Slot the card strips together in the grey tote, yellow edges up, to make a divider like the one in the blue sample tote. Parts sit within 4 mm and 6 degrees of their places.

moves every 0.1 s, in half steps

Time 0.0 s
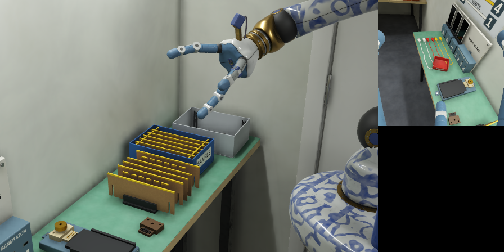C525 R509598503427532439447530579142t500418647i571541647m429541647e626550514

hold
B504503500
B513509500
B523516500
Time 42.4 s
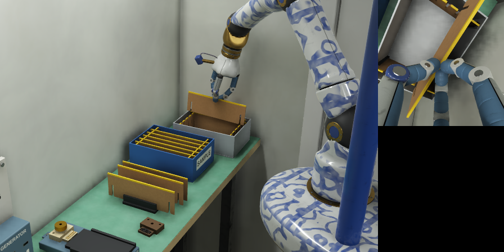C525 R528666650478597509542501591000t500490646i505505646m494504646e568568577

R500528500497500494500
R496530502498500493500t499511494i488492491
R496532502498500496500t499511494
R497538500500500497500t499511494
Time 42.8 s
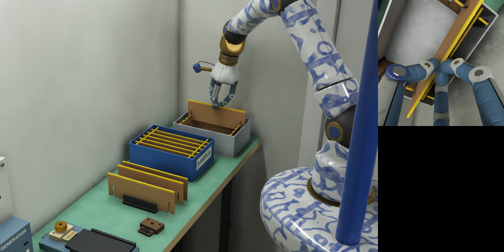C525 R528673650482598507542501591000t500490646i506505646m494504646e565572579

R500544500t499511494
R500544500500500500500t499511494
R500538500t499508496i490493494m509494494
R500524500t500503499i497498498m503498498
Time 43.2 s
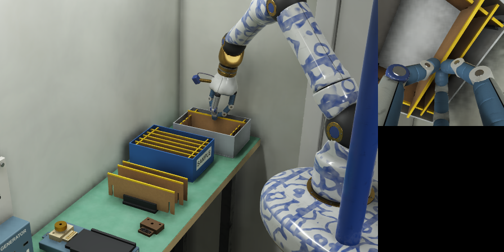C525 R528682650483598507542501591000t500490646i506505646m494504646e563575582

R500512500t500499500i501500500m499500500
Rt500499500i501501500m499500500
Rt500498500i502501500m499501500
Rt500498499m498501499
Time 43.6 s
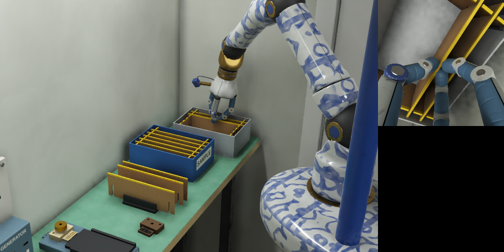C525 R528684650483598507542501591004t500488647i507506646m493505647e563576583

Rt500495500i505502500m494503500
Rt500494500i506503500m493503500
Rt500496500i506502500
Rt500499500
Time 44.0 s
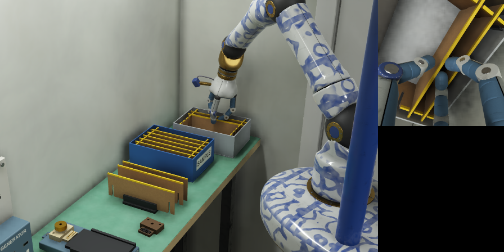C525 R528683650483598507542501591016t500482647i513508646m487508646e563576583

hold
R500486500m498501501
R500460500
R491448481
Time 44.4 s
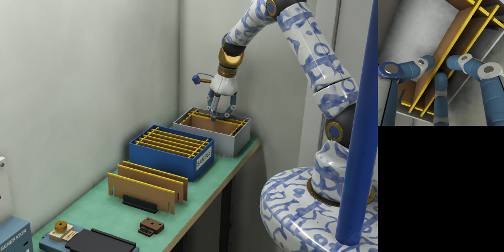C525 R528680650483598507542501591018t500483647i515509646m485509647e564574582

R474452452
R458466427499502499500t500501499m502499499
R450486412t500505498i495497498m506496497
R449500408t500502500i499499501m502499500
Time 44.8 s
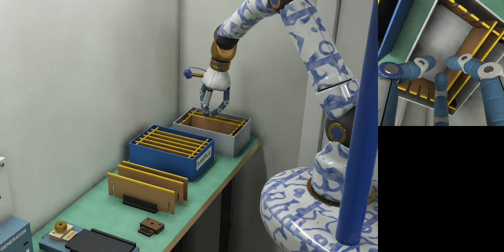C525 R520672636483598508543500590016t500484646i514508646m486508646e562567571

R447502406t500501500i498499499m502498499
R447500406499502499500t500505498i494496497m506496497
R447500406t500500501i500500501m499500501
R447502406t500499501
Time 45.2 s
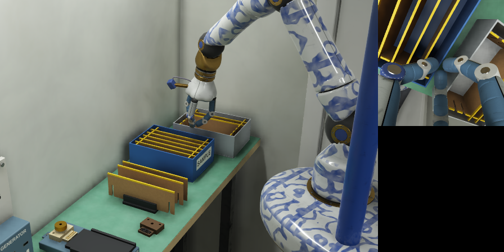C525 R508673616484598508543500590006t500488645i510505644m491505644e559563560

R447502406500502500500i503502502
R447502406
R447502406
R449502408499500499500
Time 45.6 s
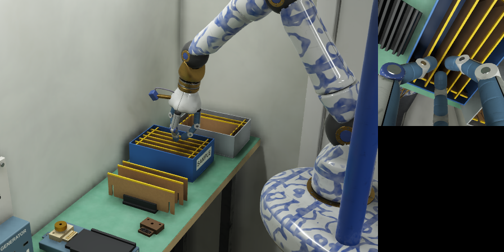C525 R497673596484598508544500590013t500485647i512507647m487507647e556561549

R447500406499502499500
R447502409
R450502412
R458500424500500500500
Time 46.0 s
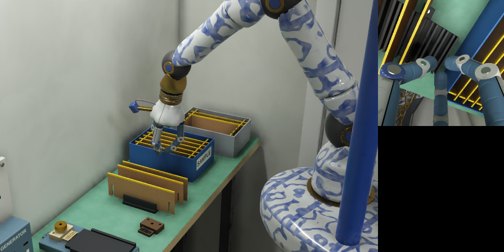C525 R486674576485598508545500589013t500485647i512507647m487507647e552562540

R469500445
R481500467
hold
hold
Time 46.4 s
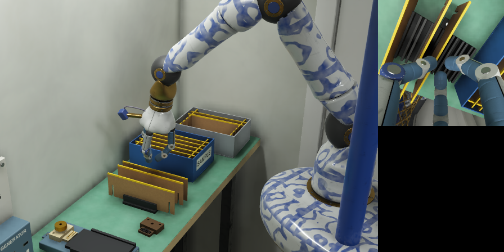C525 R481674568485598508545499589013t500485647i512507647m487507647e550563536

hold
hold
R506520497
R513538495500502500500
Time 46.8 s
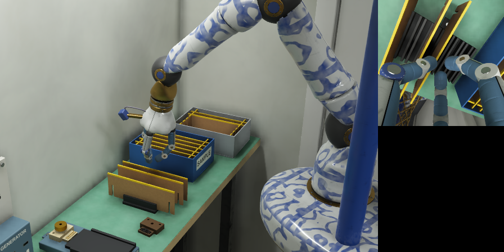C525 R482675567485598508545500589013t500485647i513507647m487507647e550563536

R510540498
R504530498t500503500i498499500m503499500
R500518500t500505500i496498500m505498500
R500508500t500505500
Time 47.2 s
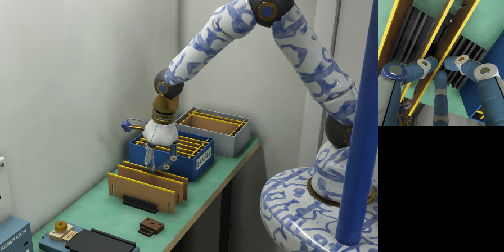C525 R483682567485599508546500589009t500488647i511507647m489506647e547565537

Rt500505500i496497500m505497500
Rt500499500i500499500m505496500
R500502500m506496499
Rt500506497i494496497m506496496
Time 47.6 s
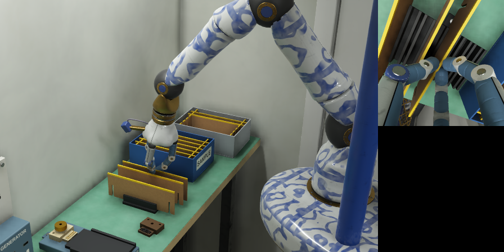C525 R483683567485598508546500589005t500488647i510505647m493505648e547565537

Rt500511495i489494493m509494492
Rt500514493i486492491m512492490
R500486500t500512494
R500462500i489492493
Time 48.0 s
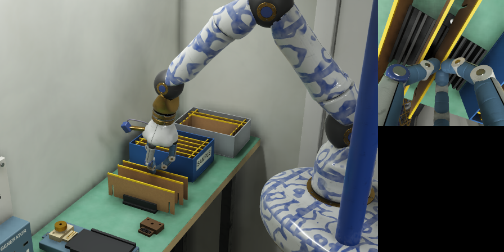C525 R483682567485598508546500589000t500491646i507505645m495505646e547565537

R501436501
R501414501m511491492
R505406507
R512408522500500500500
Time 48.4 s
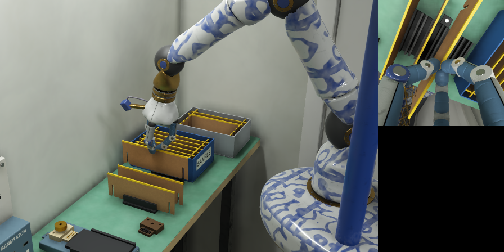C525 R483665568484598508546500589000t500491646i507505645m495505646e556559535

R522432547
R535466575500500503500
R540490590502500504500
R544498594503498503500
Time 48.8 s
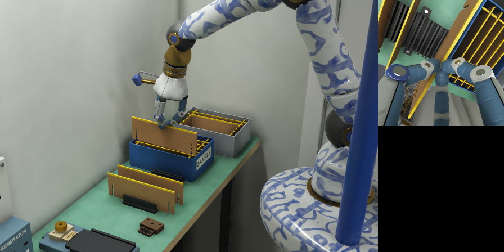C525 R490655582482598509546500589000t500491646i507505645m495505646e563556539

R544500594503498503500
R544500594503500506500
R543498593503500506500
R543498593503500503500m510491493
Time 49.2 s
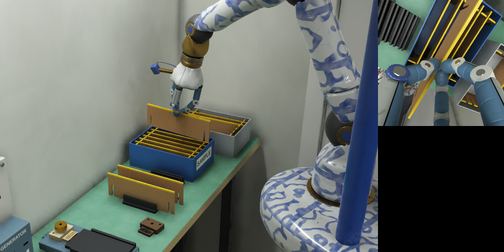C525 R499655602479597510545500589000t500491646i507505645m495505646e565556546

R543498593503500503500
R543498593503500506500
R546498593503500506500i488492493m512492492
R546498593504500504500
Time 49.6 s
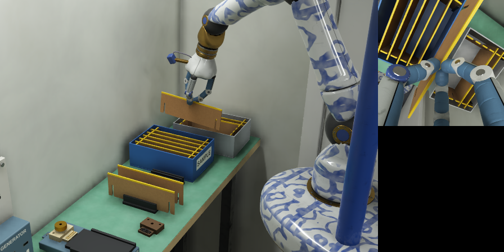C525 R507655620476596511545500589000t500491646i507505645m495505646e565558555

R541498591504500504500
R541498589
R535500575503500503500
R525500553503500503500
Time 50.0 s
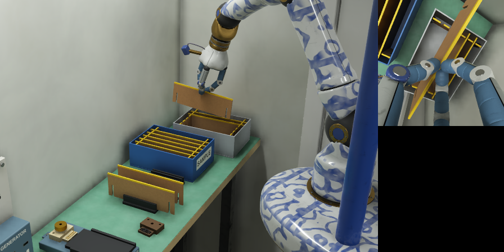C525 R517655641474596513545500590000t500491646i506505646m495505646e566562565

R514498529
R506498511501500501500
R500500503
hold
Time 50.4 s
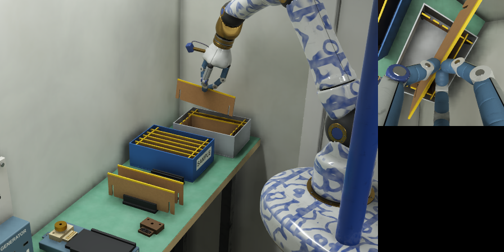C525 R519655645473595514545500590000t500491646i506505646m495505646e566563568

hold
R514516499497500497500
R528534501494500495500
R531542501493500493500
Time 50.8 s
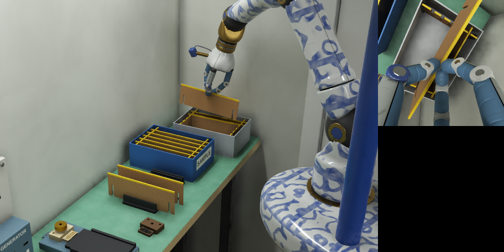C525 R523659645475596511545501590000t500491646i506505646m495505646e566564569

R524542500494500495500
R515534498496500496500
R507528498
R501526499498500496500
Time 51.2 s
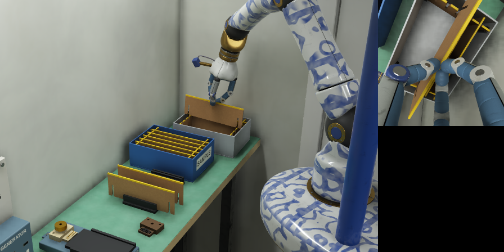C525 R526667645478597508545502589000t500491646i506505646m495505646e565567572

R499528501498500493500
R497530503
R497532503498500496500
R500538500
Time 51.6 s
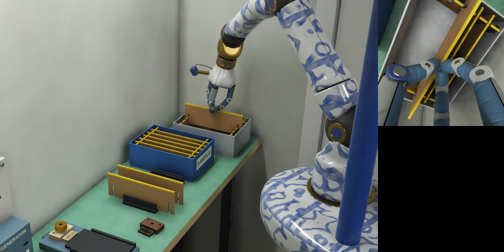C525 R525674645482598507544502590000t500491646i506505646m495505646e562570575

R499542499
R500544500
R500538500500500500500t500508496i491494494m509493494
R500526500t500503499i497498498m503498498
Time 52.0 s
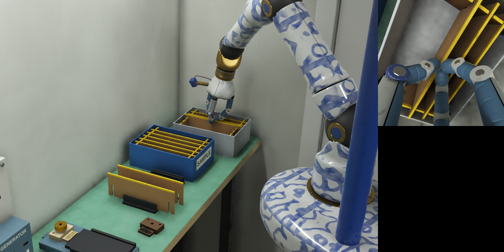C525 R525683645482598507545502590001t500490646i507505646m495505646e560574578

R500510500t500499500i501500500m499500500
R500502500t500499500i501501500m499501500
Rt500498500i502501500m498501500
Rt500498500i502501500
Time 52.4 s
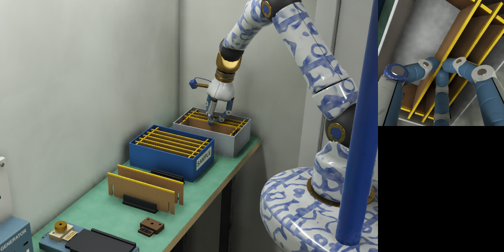C525 R525684645482598507544502590005t500488647i508506646m493506646e560574579

Rt500495499i505502500m494503500
Rt500495499i506502500m493503500
hold
Rt500498500
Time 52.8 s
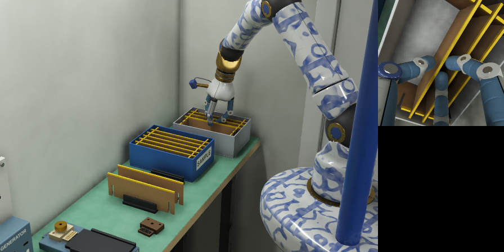C525 R525683645482598507544502590016t500483646i514508646m487508646e560574579

Rm497501501
hold
R500484500m497501501
R500458500
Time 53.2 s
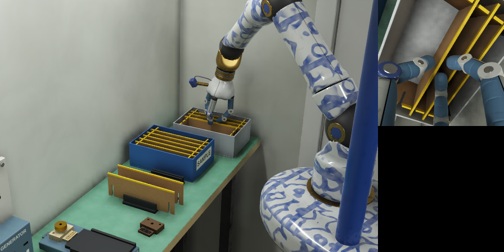C525 R525681645482598507545502590019t500482646i515508646m485509647e560574578

R489446479m499500500
R472452448m501499500
R457470423t500501500i499500500m502499499
R450488412t500504499i495497498m507496497
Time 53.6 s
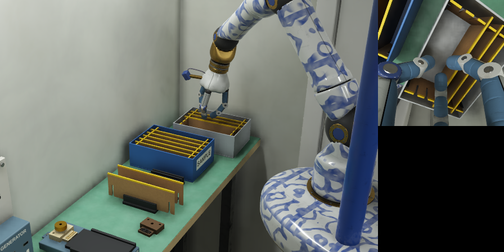C525 R518673633482598507544502590018t500483646i514508646m485508646e560567569

R449498408500500497500t500502501i499499501m502499500
R447502406t500502499i497498499m503498499
R446502405t500506498i493496497m507496497
R447502406t500501500i500500501m499500500
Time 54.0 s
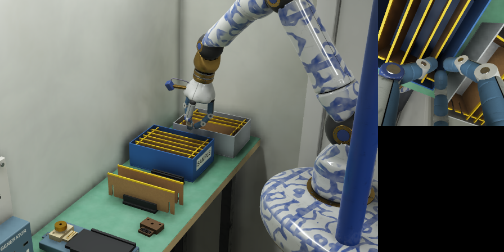C525 R507673613483598508545501590006t500488645i509505644m491505644e558563557

R447500406t500499501m498501501
R447502406499502499500
R446502408
R446502408i501501500m499501501
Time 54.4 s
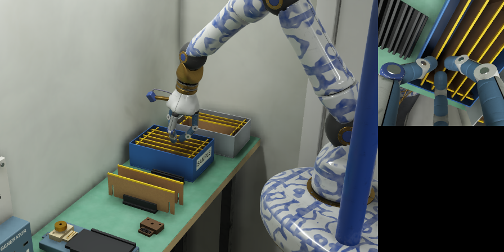C525 R495673593484598508545501589012t500486646i512507647m488507646e555561547

R447500406
R449500405500500497500
R449502408
R449502410
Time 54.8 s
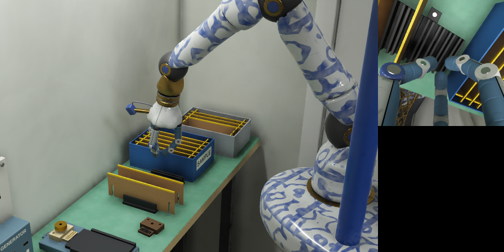C525 R484674572485599508546500589013t500486646i513507647m487507647e551562537

R458500427
R471500446
R484500470
R494500489
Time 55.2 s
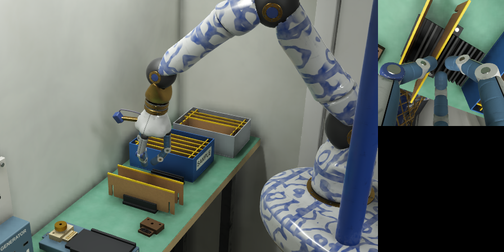C525 R478674562485599508546500589013t500486646i513507647m487507647e548564532

R499500499500500500500
hold
hold
R506512500
R511530497
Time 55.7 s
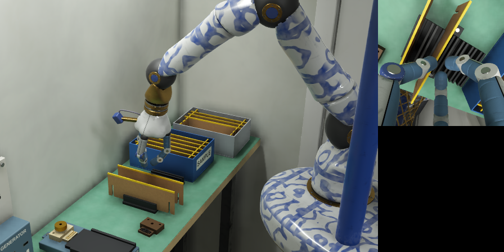C525 R479675562485599508546500589013t500486646i513507647m487507647e548564531

R511538497
R507536498i499499500
R501524499t500504500i495497500m504498500
R500512500
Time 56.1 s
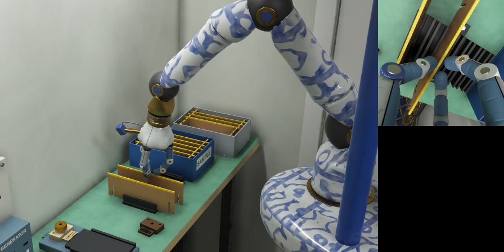C525 R480682562485599508546500589011t500486646i512507647m488507647e545566532

R500504500t500505500i495497500m505497500
Rt500501500i499499500m505497500
Rt500499500m505497500
Rt500501500i498498499
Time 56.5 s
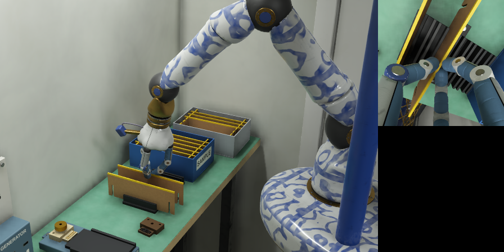C525 R480683561485599508546500589005t500488647i509505647m492505648e545566532

Rt500506498i493495496m506496496
R500486500t500510495i488493492m510494492
R500462500t500512494i485491491m513492490
R500434500
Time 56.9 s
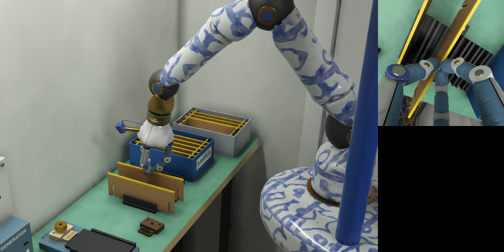C525 R480679561485599508546500589001t500490646i506504646m494504646e547565532

R501410501i487492492
R506404511
R514410526501500501500i487492491
R524436551500500503500
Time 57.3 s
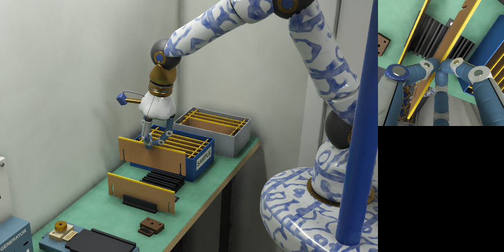C525 R481660564484598508546500589000t500490646i506504646m494504646e557558531

R533468576500500503500
R541492591503500503500
R544498594504500504500
R546498593502500504500
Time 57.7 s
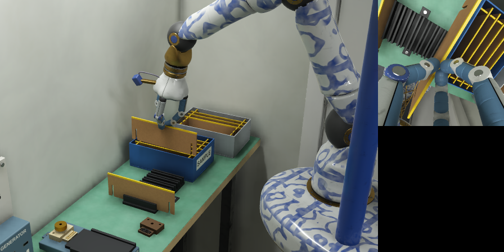C525 R490655582481598510545500589000t500490646i506504646m494504646e562556537

R544500594502500504500
R543500596504500504500
R543498593504498504500
R543498593
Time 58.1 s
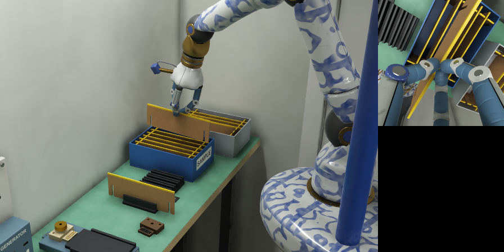C525 R499655603478597511545500589000t500490646i506504646m494504646e564556545

R544500594502500504500
R544498594503500506500
R544498591504500504500
R543498590504500504500
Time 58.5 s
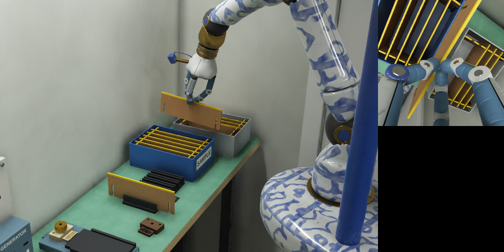C525 R509655623475596512544500590000t500490646i506504646m494504646e564559554

R541498589
R533498573502500504500
R524500551
R515500528
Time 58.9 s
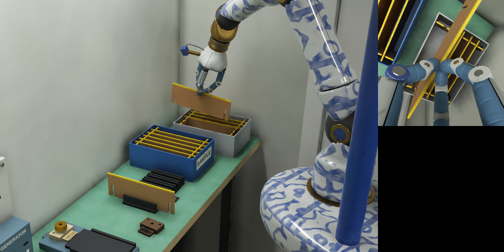C525 R516655639473595513544500590000t500490646i506504646m494504646e564562563

R506498511
hold
hold
R501502499
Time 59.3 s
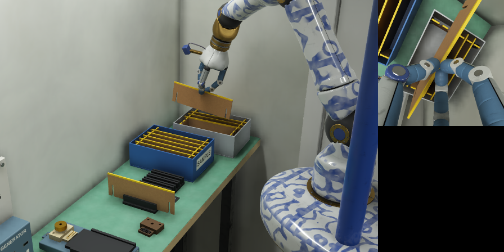C525 R517655640473595513544500590000t500490646i506504646m494504646e564562564

R514518499499500499500
R527532503496500496500
R530540503494498495500
R526540502494498495500
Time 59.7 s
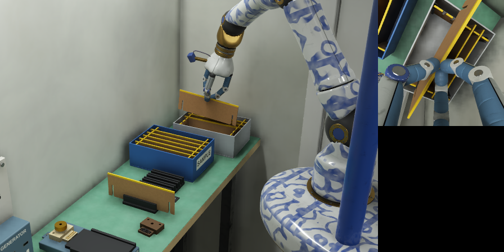C525 R522662640475596510544502590000t500490646i506504646m494504646e564564566

R517534499e488512511
R508528497498500496500e486510506
R501526499498500496500e488510508
R499528501497500494500
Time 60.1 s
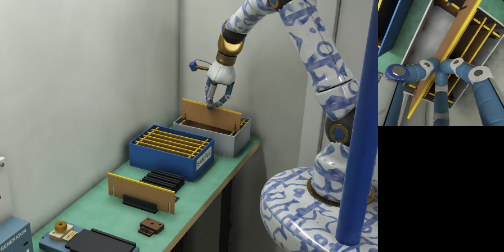C525 R523668640478597508544502590000t500490646i506504646m494504646e562566568

R496532502497500494500
R494532500498500496500
R497538500500500497500
R500542500
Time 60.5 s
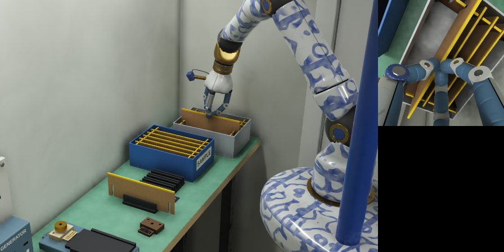C525 R523676640481598507544502590000t500490646i506504646m494504646e558570571

R500544500
R501538501t500508496i490494494m509494494
R501524501t500503499i497498498m503498498
R500510500t500499500i501500500m499500500
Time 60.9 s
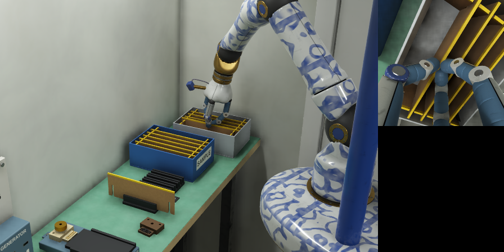C525 R523683640481598507544502590001t500489647i506505646m494505646e557573574

Rt500499500i501500500m499500500
R500500500t500498500i501501500m499501500
Rt500498499i502501499m498501499
Rt500495500i506503500m494503500
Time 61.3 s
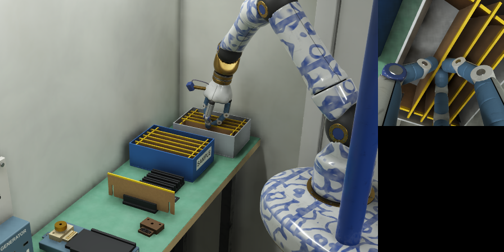C525 R523683640481598507544502590006t500486647i508506646m492506646e556573574

Rt500494500i507503500m493503500
Rt500497500
hold
Rm497502501
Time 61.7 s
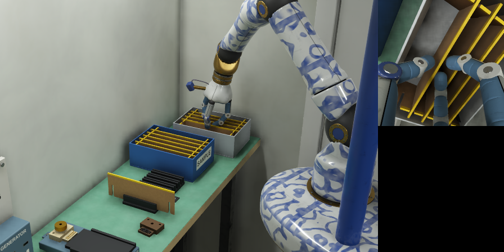C525 R523683640481598507544502590017t500482647i514508646m486507646e556573574

hold
R500492500
R501470499
R495452487
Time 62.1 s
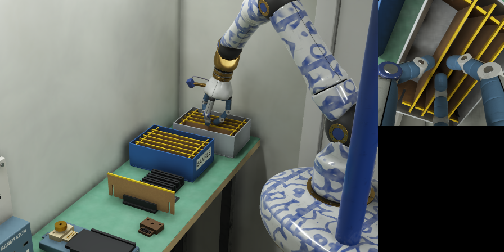C525 R523679640481598507544502590019t500482647i514508646m484509647e557572573

R478448461
R463460437499500499500t500501500m501499500
R455480421t500504498i495497498m506497497
R450496412499502499500t500501500i500499500m501499499
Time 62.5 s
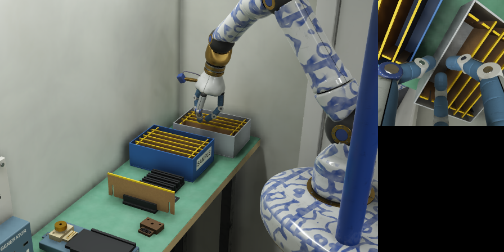C525 R515672626482598507544502590014t500485646i513507646m487508646e558565563

R450502409t500504499i495497498m505497498
R450502409t500506497i492495496m508495496
R449502410500500497500t500499501i501501501m499501501
R449502410t500499501i501501501m499501501
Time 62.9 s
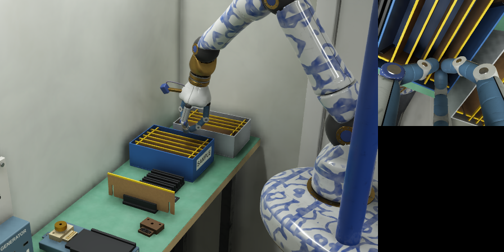C525 R503673606483598508545501589007t500487645i509505644m490505644e555562552

R449502410t500502499i498499499m502499499
R449500410t500499501i502502502m498501502
R449500410500500500500
R450502409i504502502
